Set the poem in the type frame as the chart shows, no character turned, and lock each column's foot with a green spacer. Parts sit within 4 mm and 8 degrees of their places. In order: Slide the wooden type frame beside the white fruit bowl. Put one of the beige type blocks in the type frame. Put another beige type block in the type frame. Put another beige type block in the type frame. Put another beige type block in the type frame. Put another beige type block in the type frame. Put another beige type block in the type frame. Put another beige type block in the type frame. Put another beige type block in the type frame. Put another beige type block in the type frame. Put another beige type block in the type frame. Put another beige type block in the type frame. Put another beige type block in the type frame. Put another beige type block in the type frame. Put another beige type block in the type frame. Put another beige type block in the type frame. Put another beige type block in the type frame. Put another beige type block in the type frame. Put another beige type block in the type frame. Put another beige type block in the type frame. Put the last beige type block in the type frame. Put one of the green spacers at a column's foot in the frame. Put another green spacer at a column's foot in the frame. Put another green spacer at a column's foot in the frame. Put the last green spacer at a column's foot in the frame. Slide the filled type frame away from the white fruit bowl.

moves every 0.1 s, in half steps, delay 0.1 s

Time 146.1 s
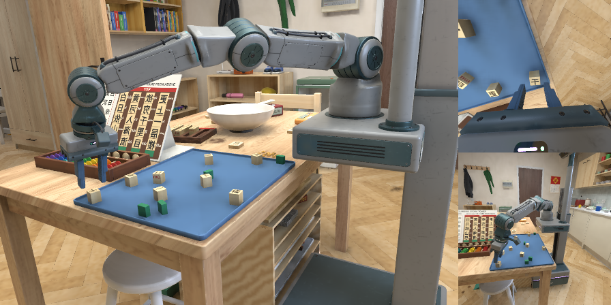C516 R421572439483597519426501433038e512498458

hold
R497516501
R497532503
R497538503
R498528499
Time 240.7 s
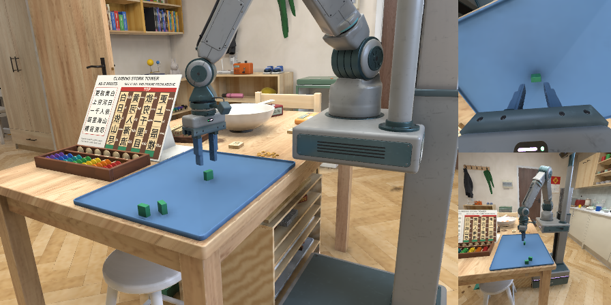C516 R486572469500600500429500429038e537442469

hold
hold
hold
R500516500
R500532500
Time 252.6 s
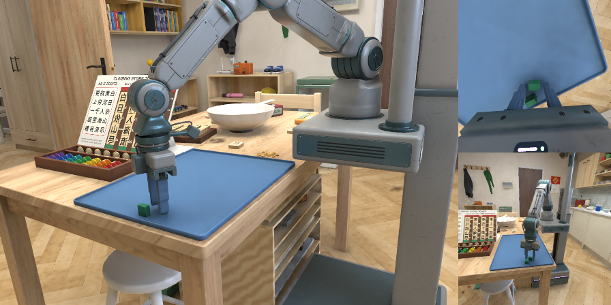C516 R464580419500600500553500415036e524468456

hold
R500496500
R500478500
R501458503500500500490
R504446508e519466505
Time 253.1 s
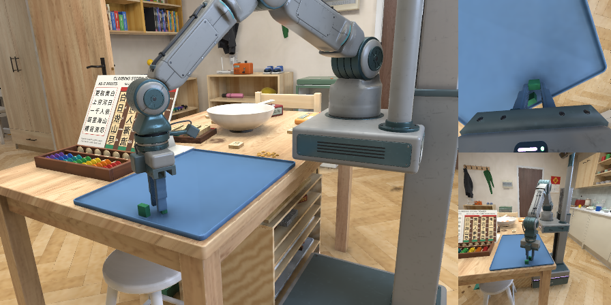C516 R464578419500600500553500415023e524467456

R505448515
R512456532500496500500
R519466554500494500500
R528482580500490500500
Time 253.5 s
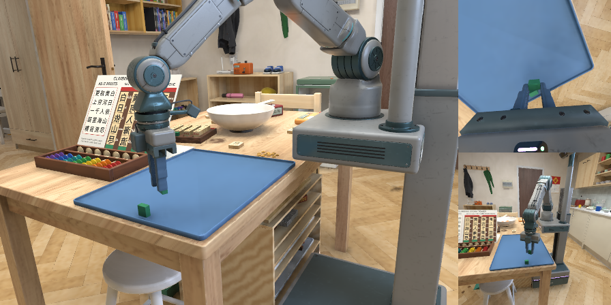C516 R466567423500600500554500416023e529456461

R534494600500488500500
R539500616501486498500
R540498625501486498500
R539498627503484499500
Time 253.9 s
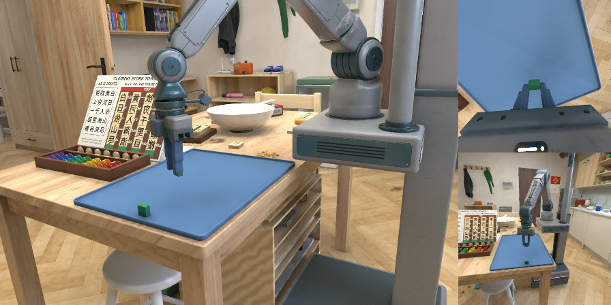C516 R472566441500600500560500420023e531448470

R537500626502484501500
R535500627500486500500
R535500627501486498500
R532500629501484498500
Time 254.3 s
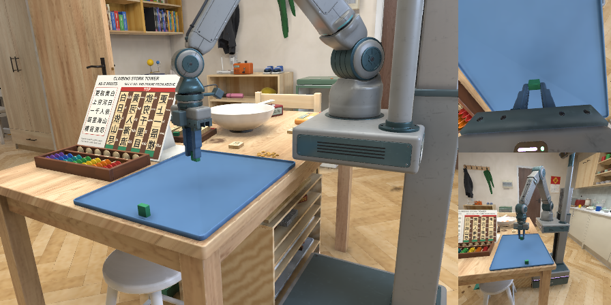C516 R480566468500600500569500427023e534439485

R530500630502484501500
R525500630502486501500e512484568
R523500630501486498500e510488567
R517500630501486498500
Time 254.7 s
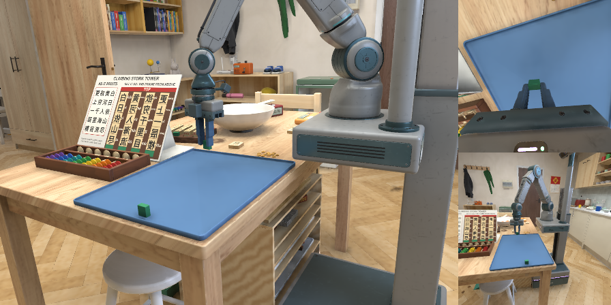C516 R486566495500600500576500436023e536435500

R514500633500484500500
R507500634502484501500
R501500632502486501500
R493500631502486501500
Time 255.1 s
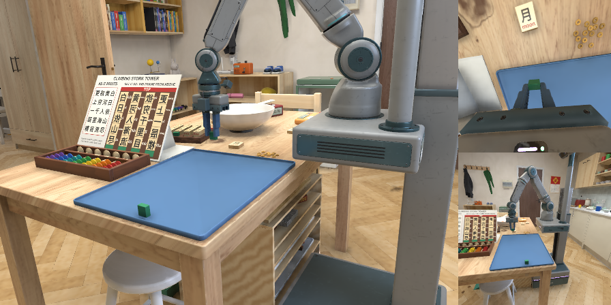C516 R488566526500600500584500446023e538435520

R485500631500486500500
R469500627500486500500
R454500622503486499500
R436502613503484499500
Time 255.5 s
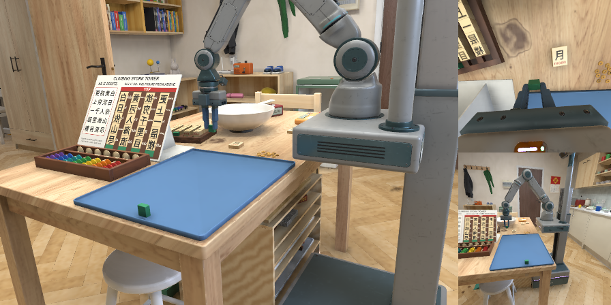C516 R484566549500600499588500453023e537439533

R422504599502484501500e463560550
R413508577499486502500e457566537
R413510553499490502500e456566529
R429514532502492501500
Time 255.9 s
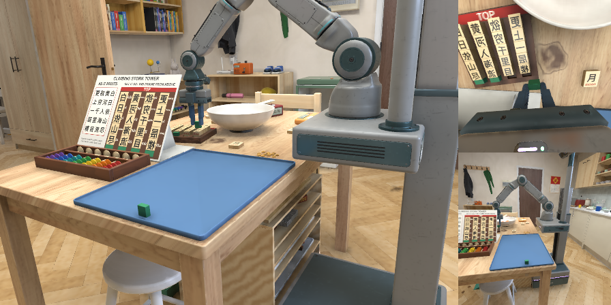C516 R469567570500600500593499464023e530451543

R449514518502494501500
R475510506
hold
hold
